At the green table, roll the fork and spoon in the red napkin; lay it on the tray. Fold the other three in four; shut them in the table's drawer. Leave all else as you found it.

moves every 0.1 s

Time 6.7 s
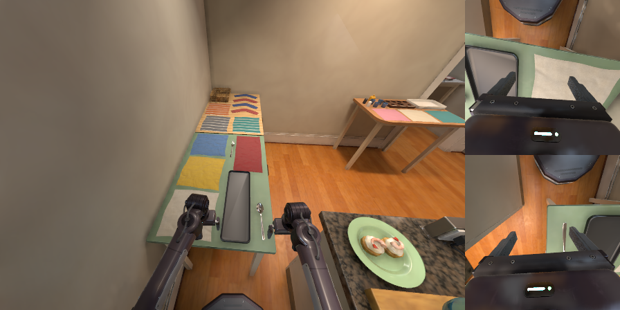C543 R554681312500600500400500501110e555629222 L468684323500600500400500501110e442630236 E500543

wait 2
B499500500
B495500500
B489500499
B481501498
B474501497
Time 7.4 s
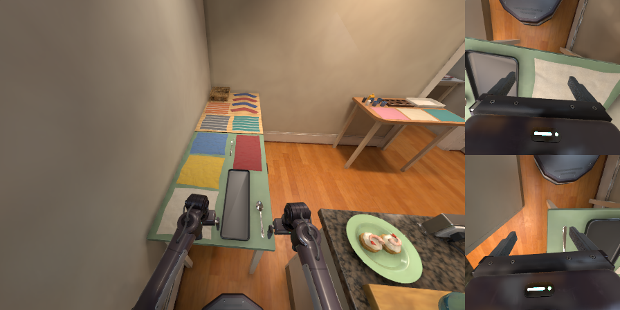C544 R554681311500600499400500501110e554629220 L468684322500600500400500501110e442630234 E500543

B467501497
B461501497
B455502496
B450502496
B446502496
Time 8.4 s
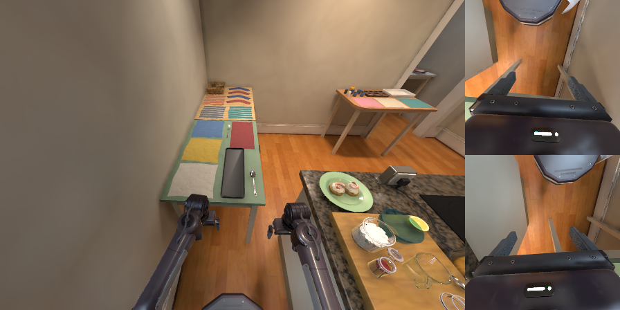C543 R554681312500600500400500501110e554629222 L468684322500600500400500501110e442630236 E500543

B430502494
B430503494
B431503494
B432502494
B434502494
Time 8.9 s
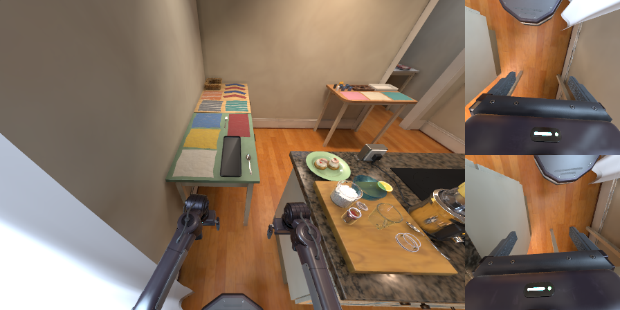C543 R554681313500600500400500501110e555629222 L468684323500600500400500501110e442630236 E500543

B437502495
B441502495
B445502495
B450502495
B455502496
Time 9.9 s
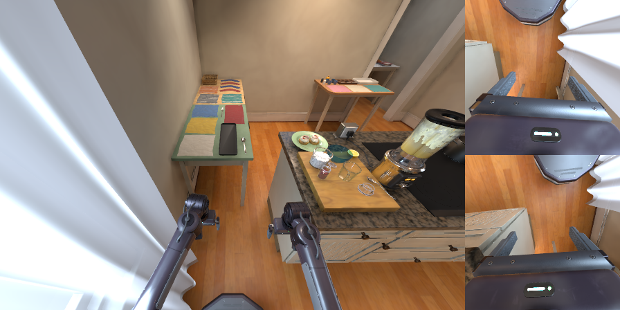C543 R554681313500600500400500501110e555629223 L468684323500600500400500501110e442630237 E500543

hold
hold
hold
hold
hold
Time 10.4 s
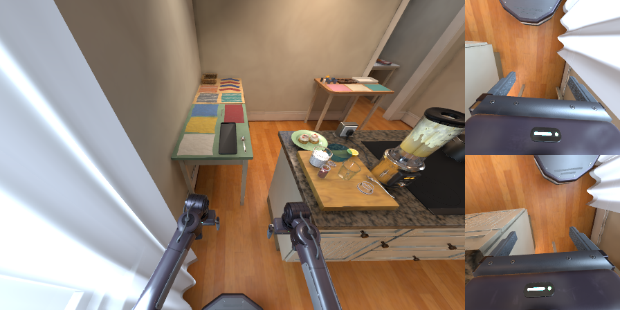C543 R554681312500600500400500501110e555629221 L468684322500600500400500501110e442630235 E500543

hold
hold
hold
hold
hold
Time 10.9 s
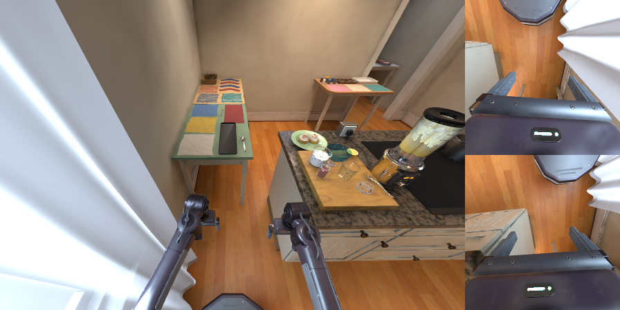C543 R554681312500600500400500501110e555629222 L468684323500600500400500501110e442630236 E500543

hold
B496499500
B487496500
B476493500
B465490501
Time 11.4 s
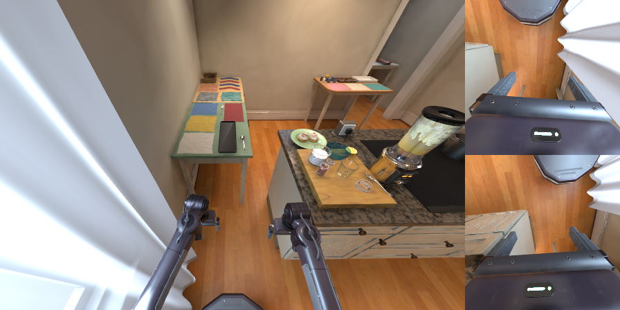C544 R554681311500600499400500501110e555629219 L468684321500600499400500501110e443630233 E500543

B456488501
B449486501
B444484501
B440483501
B439483501
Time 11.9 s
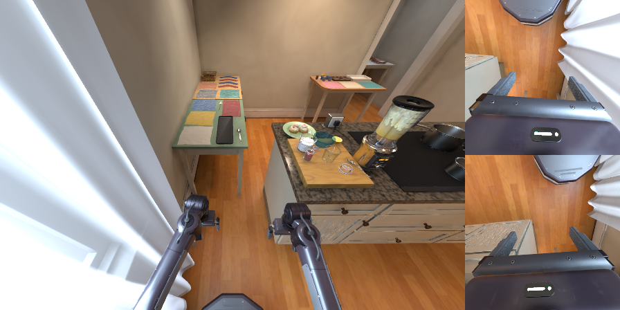C543 R554681312500600500400500501110e556629218 L468684322500600500400500501110e443630232 E500543

B439483501
B441484501
B445485500
B451486500
B458488501
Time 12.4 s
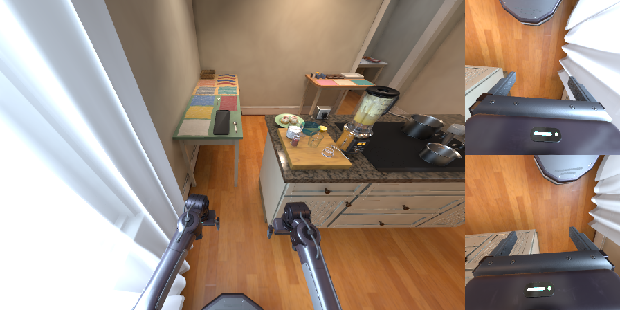C543 R554681313500600500400500501110e554629223 L468684323500600500400500501110e442630237 E500543

B467491501
B477494500
B488496500
B497498499
B502499495
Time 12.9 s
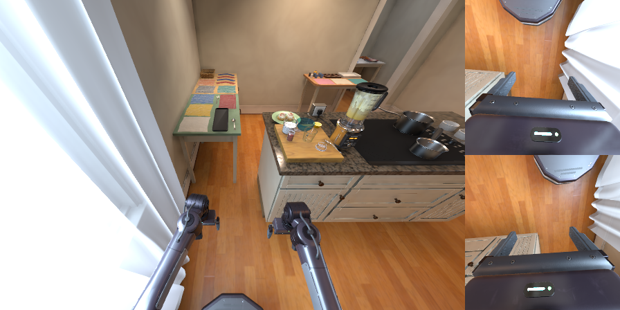C543 R554681313500600500400500501110e554629223 L468684324500600500400500501110e442630238 E500543

B504497488
B505495481
B506493475
B507491469
B509489463
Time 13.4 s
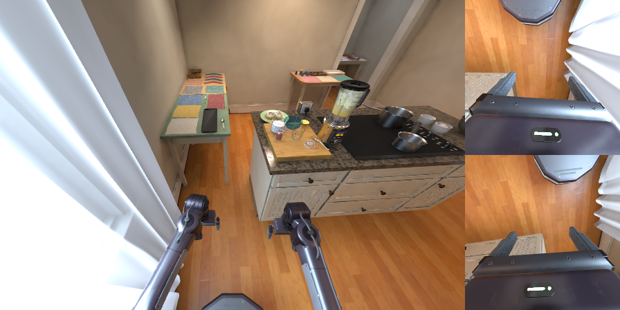C543 R554681312500600500400500501110e555629222 L468684323500600500400500501110e443630236 E500543

B510488457
B512487452
B513486447
B514484442
B515482437
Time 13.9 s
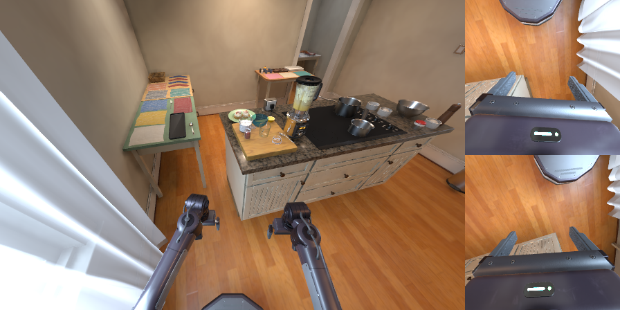C543 R554681312500600500400500501110e555629222 L468684323500600500400500501110e443630236 E500543

B517481433
B518480429
B518480427
B518479424
B518478422
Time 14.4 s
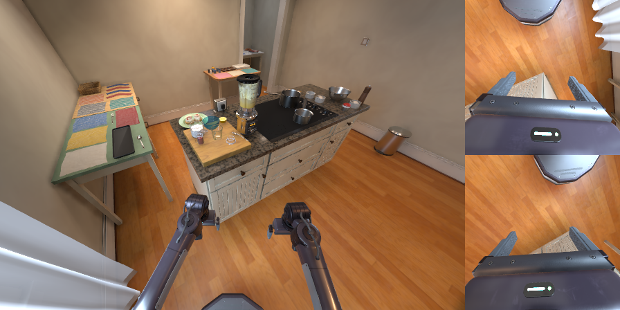C543 R554681312500600500400500501110e555629221 L468684322500600500400500501110e442630235 E500543

B519477420
B520477418
B520477417
B519476418
B519476418
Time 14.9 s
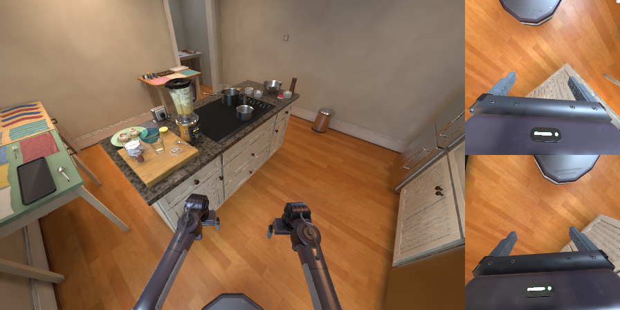C543 R554681312500600500400500501110e555629221 L468684322500600500400500501110e442630235 E500543

B519477419
B519478421
B519478423
B518479425
B517480428
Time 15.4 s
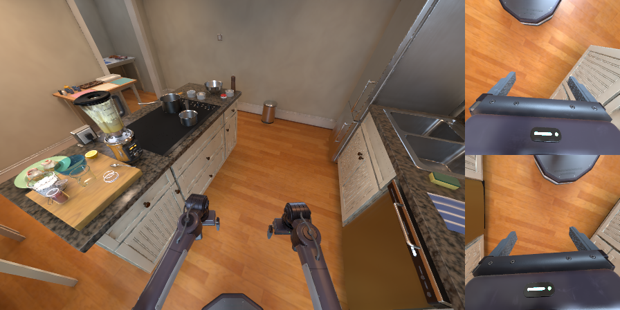C543 R554681312500600500400500501110e555629221 L468684322500600500400500501110e442630235 E500543

B517481431
B516482435
B515483439
B514484444
B513486449
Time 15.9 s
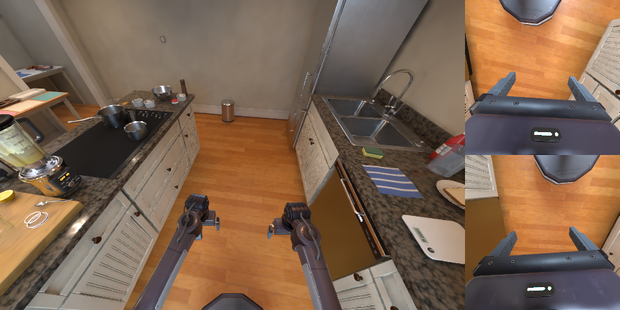C543 R554681312500600500400500501110e554629221 L468684322500600500400500501110e442630235 E500543

B511488454
B510489460
B508491466
B507492472
B506494478
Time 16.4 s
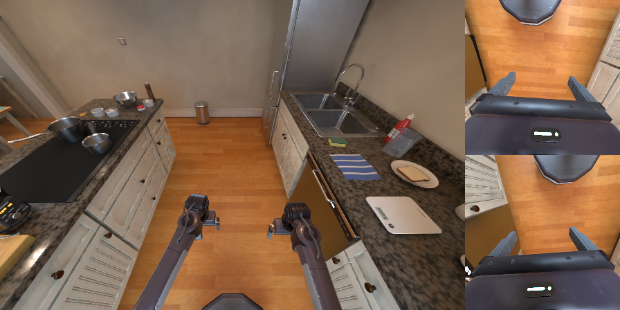C543 R554681312500600500400500501110e555629221 L467684322500600500400500501110e442630236 E500543

B504496484
B502498491
hold
B502500500
B504500500
